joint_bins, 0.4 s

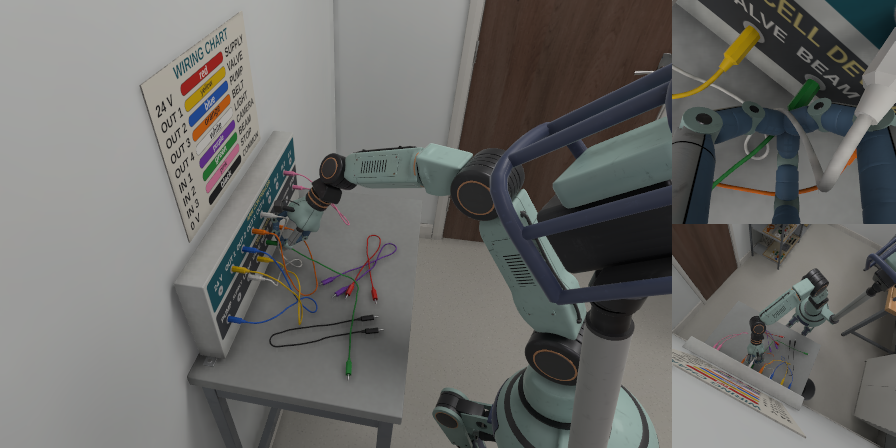R joints 11 17 84 43 46 30, 637 -4 75, 50 37 -79, 46 -88 -12, 0, tips 0 -6 134, 8 3 131, -5 7 135. Torso joints 89. Base. Camera 131 664 829, 35 -68 -64, -89 -45 -2

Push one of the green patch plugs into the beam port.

123 125 146 165 89 96 0 128 126 129 130 129 130 126 129 130 128 128 128 128
